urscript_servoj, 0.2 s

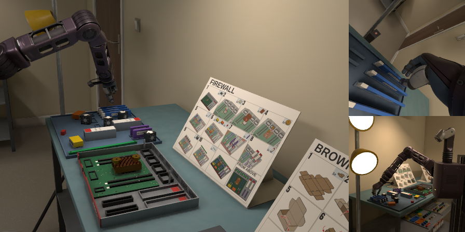R joints -51 137 10 101 29 -2 65, 539 -284 68, 20 -22 -95, 73 69 0, 11, tips 13 28 104, 20 51 105, 5 52 105, -8 34 55, -18 33 50. Torso joints 650. Base. Camera -722 -1159 554, 86 38 -34, 41 -91 4
servoj([-0.8919, 2.3934, 0.1821, 1.7650, 0.5014, -0.0283, 1.1323])
rq_move(220)
set_thumb([0.013, 0.028, 0.104])
set_index([0.020, 0.051, 0.105])
set_middle([0.005, 0.052, 0.105])
set_ring([-0.008, 0.034, 0.055])
set_little([-0.018, 0.033, 0.050])
set_torso([0.650])
set_base([0.000, 0.000, 0.0000])

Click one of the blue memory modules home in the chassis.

servoj([-0.9294, 2.3803, 0.2019, 1.7188, 0.4511, 0.0525, 1.0778])
rq_move(219)
set_thumb([0.013, 0.027, 0.104])
set_base([0.000, 0.000, 0.0001])
